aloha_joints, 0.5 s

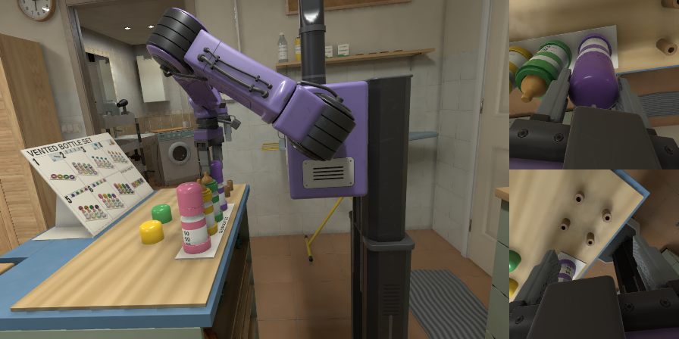R joints 146 72 55 126 73 119 -125, 380 -280 211, 0 0 -100, -72 -69 0, 94. L joints 127 4 72 102 -31 -84 92, 356 -79 150, 1 0 -100, -32 -95 0, 57. Torso joints 730. Base. Camera 137 784 344, 10 -97 -23, -99 -8 -8
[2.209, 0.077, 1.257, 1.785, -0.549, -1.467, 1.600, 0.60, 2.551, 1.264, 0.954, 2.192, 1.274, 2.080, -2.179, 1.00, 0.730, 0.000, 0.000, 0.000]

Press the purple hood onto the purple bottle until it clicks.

[2.235, 0.083, 1.268, 1.772, -0.502, -1.494, 1.590, 0.50, 2.551, 1.262, 0.955, 2.188, 1.276, 2.081, -2.181, 1.00, 0.730, 0.000, 0.000, 0.000]
